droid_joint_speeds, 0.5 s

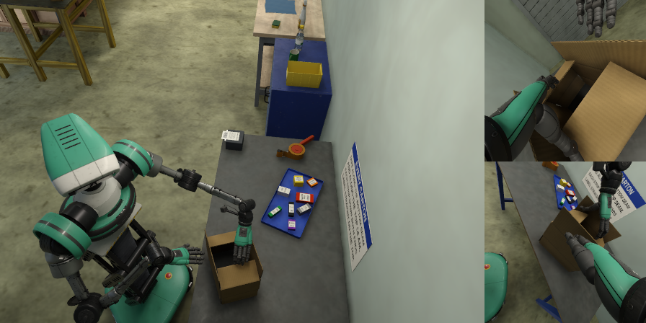R joints 30 27 -41 125 43 -92 6, 359 -20 1055, -7 -9 -99, 59 80 -12, 30, tips 55 104 75, 26 144 97, 5 154 102, -17 141 102, -40 123 85. L joints 44 24 -23 69 67 -86 -60, 555 178 1010, 1 0 -100, -27 96 0, 96, tips 15 36 106, 21 -130 107, 4 -128 109, -13 -131 104, -31 -124 85. Torso joints 402. Base. Camera 819 -485 2457, -24 60 -76, 91 41 3

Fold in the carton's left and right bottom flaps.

[-0.03, 0.04, 0.02, 0.06, 0.01, -0.01, 0.02, 0.69, 0.000, 0.000, 0.000, 0.000, 0.000, 0.000, 0.000, 0.000, 0.000, 0.000, 0.000, 0.000, 0.000, 0.000, 0.000, -0.01, 0.02, 0.01, 0.12, -0.05, -0.01, 0.19, 0.00, 0.000, 0.000, 0.000, 0.000, 0.000, 0.000, 0.000, -0.004, -0.002, 0.000, 0.000, 0.000, 0.000, 0.000, 0.000, 0.000, 0.000, 0.000, 0.000]
